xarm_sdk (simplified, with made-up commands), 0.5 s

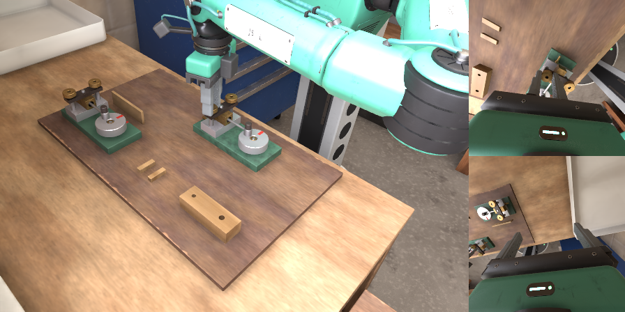R 573 -368 284, 0 0 -100, 0 -100 0, 110. L 446 64 97, 0 0 -100, -92 -39 0, 22. Camera 849 528 518, -53 -52 -67, -73 68 5
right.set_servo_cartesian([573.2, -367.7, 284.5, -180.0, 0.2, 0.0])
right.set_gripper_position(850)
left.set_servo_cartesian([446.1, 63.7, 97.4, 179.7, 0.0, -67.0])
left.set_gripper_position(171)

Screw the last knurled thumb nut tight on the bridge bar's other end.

right.set_servo_cartesian([573.2, -367.7, 284.5, -180.0, 0.1, 0.0])
left.set_servo_cartesian([446.2, 63.5, 97.6, 180.2, -0.5, -128.3])
left.set_gripper_position(1)
